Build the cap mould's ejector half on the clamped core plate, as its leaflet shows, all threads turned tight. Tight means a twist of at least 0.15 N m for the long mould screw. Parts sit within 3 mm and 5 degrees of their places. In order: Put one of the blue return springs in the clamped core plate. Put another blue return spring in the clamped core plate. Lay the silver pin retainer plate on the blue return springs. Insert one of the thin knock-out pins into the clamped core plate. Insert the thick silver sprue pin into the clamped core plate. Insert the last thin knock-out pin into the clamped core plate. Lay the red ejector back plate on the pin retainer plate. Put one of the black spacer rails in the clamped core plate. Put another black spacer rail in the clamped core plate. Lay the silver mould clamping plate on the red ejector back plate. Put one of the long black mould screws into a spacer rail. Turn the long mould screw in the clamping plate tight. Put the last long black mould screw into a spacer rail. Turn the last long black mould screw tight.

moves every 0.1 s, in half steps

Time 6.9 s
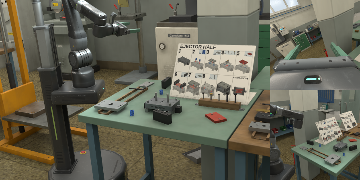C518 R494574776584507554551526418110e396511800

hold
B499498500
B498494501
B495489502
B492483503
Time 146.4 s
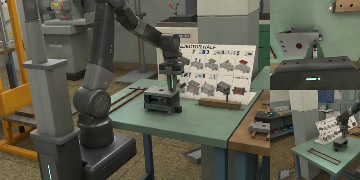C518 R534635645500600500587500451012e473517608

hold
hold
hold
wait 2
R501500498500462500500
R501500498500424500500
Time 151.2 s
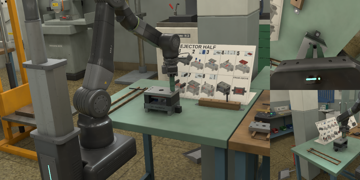C518 R534635645500600500490500400012e473517608

R499500497500608500500
R499500497498608499500
R499500497498608499500
R499500497500608500500
R499500497500608500500
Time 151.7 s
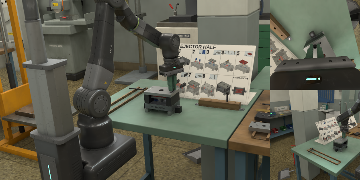C518 R534635645500600500410500457012e473517608

R499500497500608500500
R499500497500608500500
R499500497500608500500
R499500497500608500500
R499500497500608500500
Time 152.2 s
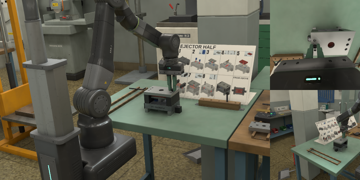C518 R534635645500600500417500556012e473517608

R499500497500608500500
R499500497500608500500
R499500497500608500500
R499500497500606500500
R499500497500606500500
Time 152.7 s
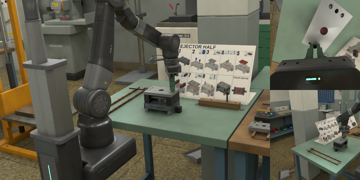C518 R534635645500600500505500600012e473517608

R499500497500608500500
R499500497500608500500
R499500497500608500500
R499500497500608500500
R499500497500608500500
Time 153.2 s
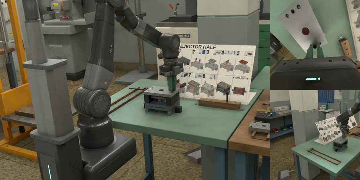C518 R534635645500600500588500547012e473517608

R499500497500608500500
R499500497500608500500
R499500497500608500500
R499500497500600500510
R499500497500562500509
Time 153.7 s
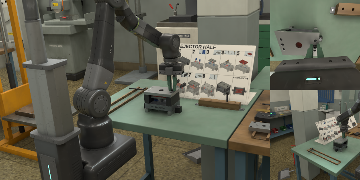C518 R534635645500600500589500454012e473517608

hold
hold
hold
hold
hold
hold
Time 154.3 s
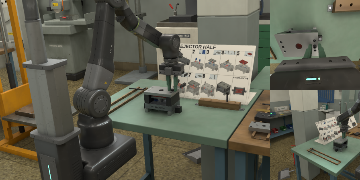C518 R534635645500600500587500451021e473517608

R498498499500462500500
R498498499498422499500
R498498499500404500500
R498500499500396500500
R500498500500394500500
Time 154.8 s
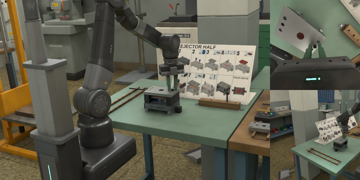C518 R534635645500600500596500528021e473517608

R498498499500392500500
R498500499500392500500
R498500499500392500500
R498498499500392500500
R498498499500394500500
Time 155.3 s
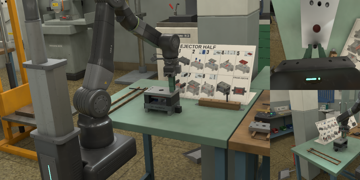C518 R534635645500600500526500597021e473517608

R498500499500394500500
R498500499500392500500
R499498497500392500500
R499498497500392500500
R500498500500392500500
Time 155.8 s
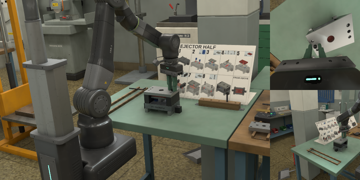C518 R534635645500600500430500572021e473517608

R500500500498392499500
R498500499498392499500
R498498499500392500500
R498498499500394500500
R498500499500394500500
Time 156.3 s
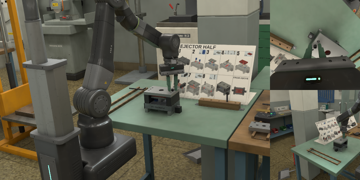C518 R534635645500600500402500478021e473517608

R498500499500392500500
R498498499500392500500
R498498499500392500500
R498498499500392500500
R499500497500392500500
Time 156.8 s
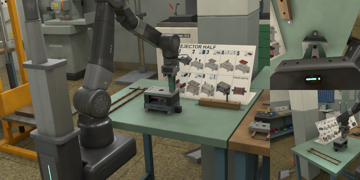C518 R534635645500600500469500405021e473517608

R498500499500392500500
R498498499500392500500
R498498499500400500500
R498498499500440500500
R498500499500480500500
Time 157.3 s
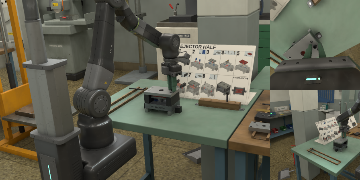C518 R534635645500600500546500411021e473517608

hold
R499498497500500500479
hold
hold
hold
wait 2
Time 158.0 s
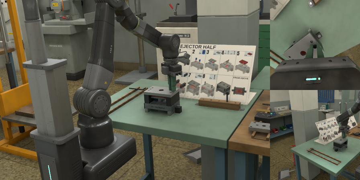C518 R534635645500600500546500411012e473517608

R500500500500538500500
R500500500501578498500
R501500498501596498500
R501500498500604500500
R501500498500608500500
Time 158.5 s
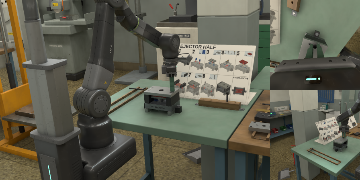C518 R534635645500600500479500402012e473517608

R501500498500608500500
R499500497498606499500
R499500497498608499500
R499500497500608500500
R499500497500608500500
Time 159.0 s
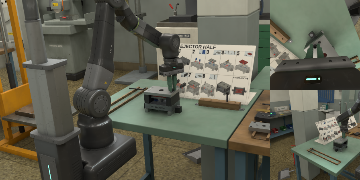C518 R534635645500600500405500467012e473517608

R499500497500608500500
R499500497500606500500
R499500497498606499500
R499500497498608499500
R499500497500608500500
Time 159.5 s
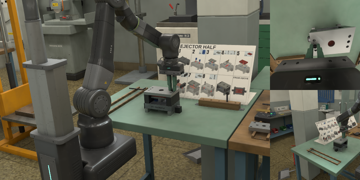C518 R534635645500600500423500564012e473517608

R499500497500608500500
R499500497500608500500
R499500497500608500500
R499500497500608500500
R499500497501608498500
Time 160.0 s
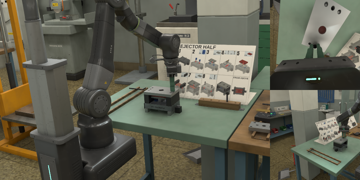C518 R534635645500600500516500599012e474517608

R499500497500608500500
R498500499500608500500
R498500499500606500500
R498500499500606500500
R499500497500608500500
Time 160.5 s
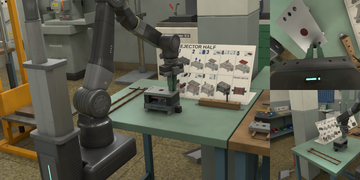C518 R534635645500600500593500538012e473517608

R499500497500608500500
R499500497500608500500
R498500499498600499510
R498500499498562499509
R498500499500522500500
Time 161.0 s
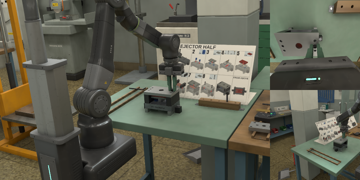C518 R534636645500600500588500452012e473517608

hold
hold
hold
hold
hold
R501498498500462500500
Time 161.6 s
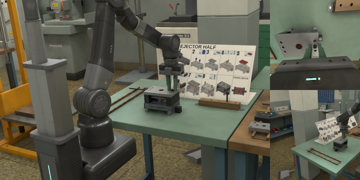C518 R534636645500600500587500451021e474517608

R501498498500422500500
R498500499500402500500
R498500499500396500500
R498498499500394500500
R498498499500392500500
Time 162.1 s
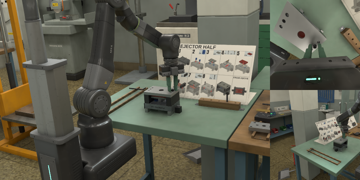C518 R534636645500600500593500537021e474517608

R498498499500392500500
R498500499500392500500
R498500499500392500500
R498498499500392500500
R498498499500392500500
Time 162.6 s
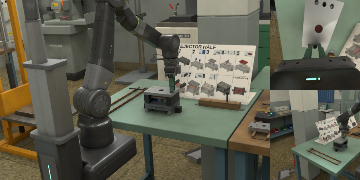C518 R534636645501600500526500597021e473517608

R499498497500394500500
R501500498500394500500
R500500500500392500500
R498498499500392500500
R498498499498392499500
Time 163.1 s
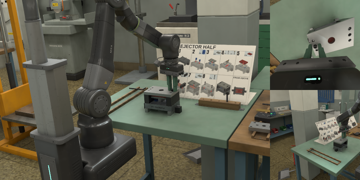C518 R534636645500600500424500564021e473517608

R498500499498392499500
R498500499500392500500
R498498499500392500500
R498498499500392500500
R498498499500392500500
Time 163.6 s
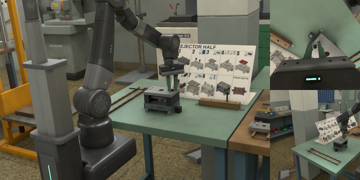C518 R534636645500600500403500477021e473517608

R498500499500394500500
R498500499500394500500
R498498499500392500500
R498498499500392500500
R498498499500392500500
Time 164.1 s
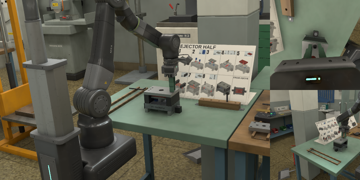C518 R534636645500600500479500402021e473517608

R498500499500392500500
R499500497500400500500
R499500497500438500500
hold
hold
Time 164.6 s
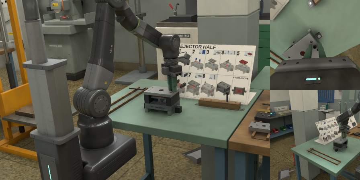C518 R534636645500600500546500411021e474517608

R498498499501500498479
hold
R498498499500500500500
hold
hold
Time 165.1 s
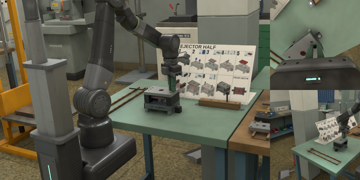C518 R534636645500600500546500411012e473517608

hold
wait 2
R501498498500538500500
R501498498500578500500
R501500498500598500500
R501500498500606500500
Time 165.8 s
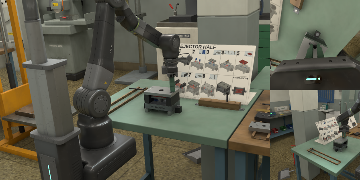C518 R534636645500600500490500400012e474517608

R501500498498608499500
R501500498498608499500
R501500498501610498500
R501500498501610498500
R501500498500608500500
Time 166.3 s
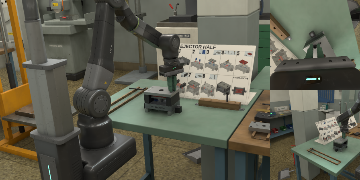C518 R534636645500600500410500457012e473517608

R501500498500608500500
R499500497500610500500
R499500497500610500500
R499500497500608500500
R499498497500608500500
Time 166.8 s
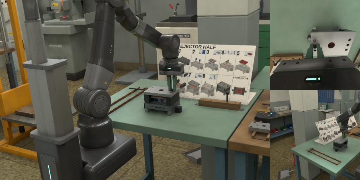C518 R534636645500600500417500555012e473517608

R499500497500610500500
R499500497500610500500
R499500497500608500500
R499500497500608500500
R499500497500608500500
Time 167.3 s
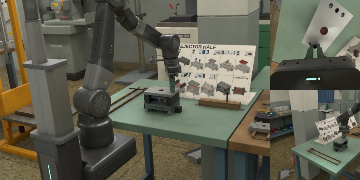C518 R534636645500600500506500600012e473517608

R499500497500606500500
R499500497500606500500
R499500497500608500500
R499500497500608500500
R498498499500608500500
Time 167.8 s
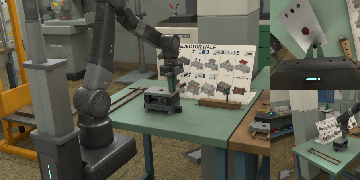C518 R534636645500600500588500547012e474517609

R498498499500608500500
R500498500500608500500
R501500498500608500500
R501500498501600498510
R501498498501562498509
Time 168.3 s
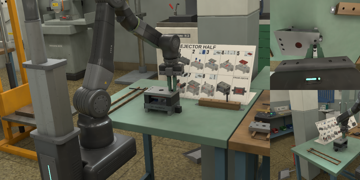C518 R534636645500600500589500455012e474517609

hold
hold
R498500499500500500500
hold
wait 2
R498498499500462500500
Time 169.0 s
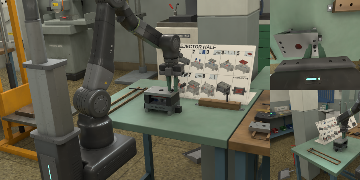C518 R535636645500600500587500451021e474517608

R497498501500424500500
R497498501500404500500
R498500499500396500500
R499500497500394500500
R499498497500392500500
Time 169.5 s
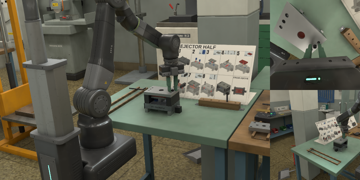C518 R534636645500600500593500536021e474517609

R498498499500392500500
R498500499500392500500
R498500499500392500500
R498498499500392500500
R498498499500392500500
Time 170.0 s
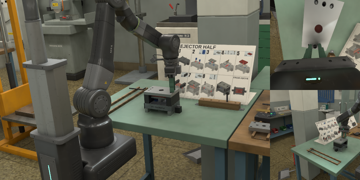C518 R534636645500600500516500599021e474517608

R498498499500394500500
R498500499500394500500
R498500499500392500500
R498498499500392500500
R501498498500392500500
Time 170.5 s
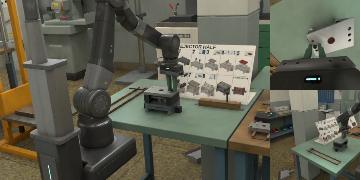C518 R534636645500600500424500565021e473517608

R501498498500392500500
R498500499498392499500
R498500499498392499500
R498500499500392500500
R498498499500394500500
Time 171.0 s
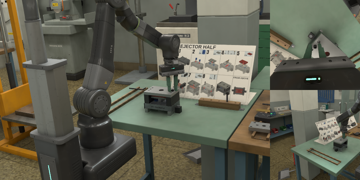C518 R534636645500600500405500468021e474517609

R498498499500400500500
R498498499500438500500
R498500499500480500500
hold
R498498499500500500479
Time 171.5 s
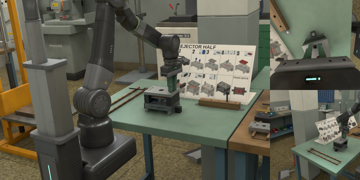C518 R534636645500600500431500428021e474517609

hold
hold
hold
hold
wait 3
R499500497500538500500
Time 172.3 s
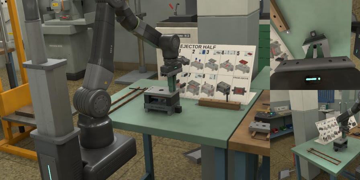C518 R534636645500600500431500428012e474517609

R499500497500576500500
R499500497500594500500
R499500497500604500500
R499500497501608498500
R499500497501608498500
